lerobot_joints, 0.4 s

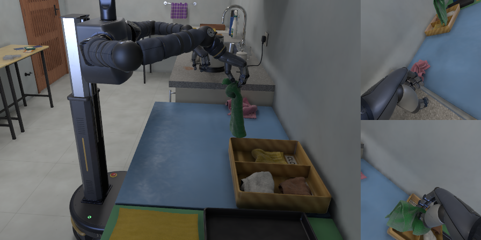R joints 103 53 -93 100 68 -61 46, 632 -226 312, 15 2 -99, 98 15 15, 4, tips 10 42 122, 22 59 126, 4 61 127, -13 54 123, -28 53 109. L joints 57 84 -55 126 82 -57 11, 448 301 212, 0 0 -100, -86 51 0, 30, tips 15 -25 124, 21 -69 125, 4 -70 125, -13 -70 122, -28 -71 109. Torso joints 688. Base. Camera 558 -1333 670, -11 89 -43, 99 14 2
{"right_j1.pos": 103.2, "right_j2.pos": 52.5, "right_j3.pos": -93.5, "right_j4.pos": 100.2, "right_j5.pos": 67.8, "right_j6.pos": -61.1, "right_j7.pos": 46.2, "right_grip.pos": 4, "right_thumb_x.pos": 10.2, "right_thumb_y.pos": 41.6, "right_thumb_z.pos": 122.3, "right_index_x.pos": 22.1, "right_index_y.pos": 59.1, "right_index_z.pos": 126.3, "right_middle_x.pos": 3.9, "right_middle_y.pos": 61.4, "right_middle_z.pos": 127.3, "right_ring_x.pos": -12.6, "right_ring_y.pos": 53.8, "right_ring_z.pos": 123.1, "right_little_x.pos": -27.7, "right_little_y.pos": 53.2, "right_little_z.pos": 108.9, "left_j1.pos": 56.8, "left_j2.pos": 84.4, "left_j3.pos": -55.2, "left_j4.pos": 125.7, "left_j5.pos": 81.6, "left_j6.pos": -57.0, "left_j7.pos": 11.5, "left_grip.pos": 31, "left_thumb_x.pos": 14.8, "left_thumb_y.pos": -24.5, "left_thumb_z.pos": 124.2, "left_index_x.pos": 21.1, "left_index_y.pos": -69.3, "left_index_z.pos": 125.4, "left_middle_x.pos": 3.8, "left_middle_y.pos": -69.6, "left_middle_z.pos": 125.0, "left_ring_x.pos": -12.7, "left_ring_y.pos": -69.5, "left_ring_z.pos": 121.8, "left_little_x.pos": -27.6, "left_little_y.pos": -71.5, "left_little_z.pos": 109.4, "t1.pos": 688.1, "forward.pos": 0.0, "left.pos": 0.0, "turn_left.pos": 0.0}

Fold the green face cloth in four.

{"right_j1.pos": 103.2, "right_j2.pos": 49.9, "right_j3.pos": -94.9, "right_j4.pos": 92.0, "right_j5.pos": 64.6, "right_j6.pos": -61.1, "right_j7.pos": 49.6, "right_grip.pos": 0, "right_thumb_x.pos": 17.8, "right_thumb_y.pos": 65.3, "right_thumb_z.pos": 111.7, "right_index_x.pos": 19.8, "right_index_y.pos": 42.6, "right_index_z.pos": 119.1, "right_middle_x.pos": 4.2, "right_middle_y.pos": 49.6, "right_middle_z.pos": 121.7, "right_ring_x.pos": -12.2, "right_ring_y.pos": 50.8, "right_ring_z.pos": 122.0, "right_little_x.pos": -27.6, "right_little_y.pos": 53.1, "right_little_z.pos": 108.9, "left_j1.pos": 56.7, "left_j2.pos": 84.5, "left_j3.pos": -55.2, "left_j4.pos": 125.7, "left_j5.pos": 81.5, "left_j6.pos": -56.9, "left_j7.pos": 11.5, "left_grip.pos": 31, "left_thumb_x.pos": 15.0, "left_thumb_y.pos": -24.5, "left_thumb_z.pos": 124.2, "left_index_x.pos": 21.0, "left_index_y.pos": -68.9, "left_index_z.pos": 125.3, "left_middle_x.pos": 3.8, "left_middle_y.pos": -69.1, "left_middle_z.pos": 125.0, "left_ring_x.pos": -12.6, "left_ring_y.pos": -69.3, "left_ring_z.pos": 121.8, "left_little_x.pos": -27.6, "left_little_y.pos": -71.4, "left_little_z.pos": 109.4, "t1.pos": 688.5, "forward.pos": 0.0, "left.pos": 0.0, "turn_left.pos": 0.0}
